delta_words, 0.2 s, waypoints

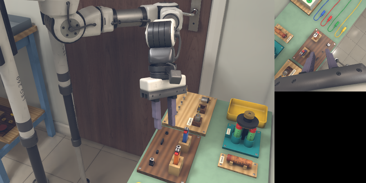R 71 485 559, 6 92 -38, -88 -13 -45, 32. Camera 606, 0 57 82, 100 0 0

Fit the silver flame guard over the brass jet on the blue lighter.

R left 9 down 6 near 7 tipnear 4 cw 8 tipright 2
